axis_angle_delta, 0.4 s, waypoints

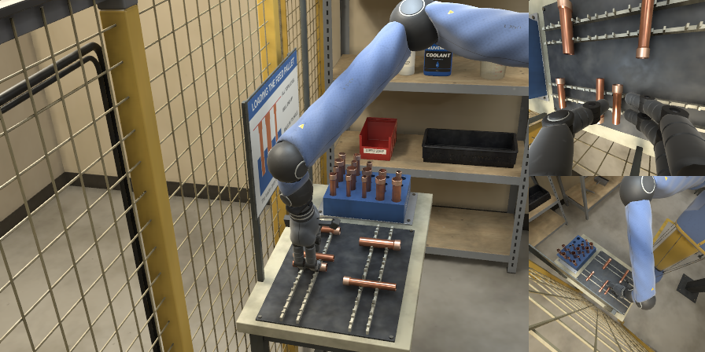R 810 -95 72, 8 -38 -92, -24 89 -39, 25, tips 0 -24 177, 15 23 178, -15 23 179. Base. Camera 140 1022 976, 52 -72 -46, -83 -55 -7

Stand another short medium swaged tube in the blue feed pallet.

position: 0.1 -1.5 -4.2; rotation: 0.69 0.17 -0.70 0.8; gripper: 2.5; index: 0.0 0.0 0.0; middle: 0.0 0.0 0.0
base: 0.0 0.0 0.0
